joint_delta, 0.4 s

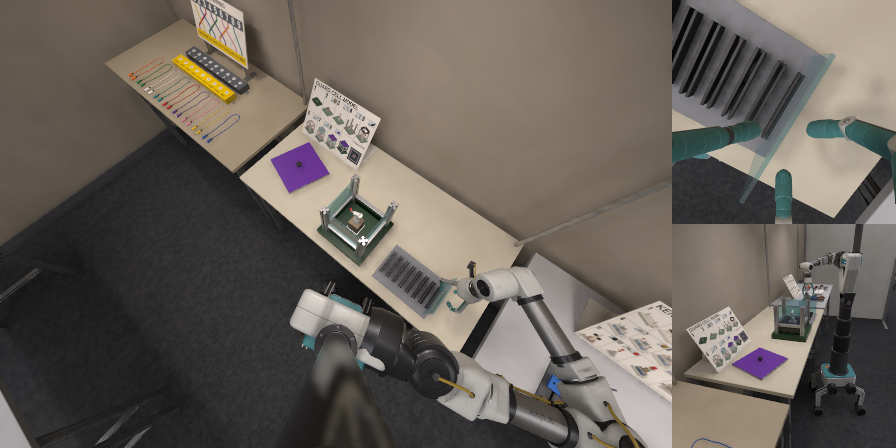R joints 106 95 -117 132 -99 83 -36, 275 -351 1021, -1 0 -100, -29 -96 0, 47, tips 0 -30 199, 26 15 199, -26 15 200. Torso joints 492. Base. Head 24 69. Camera 24 10 1992, 33 15 -93, 40 -92 -1

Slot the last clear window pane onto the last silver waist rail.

R491498492497488488501495t500504500i496498500m505498500 B500500500
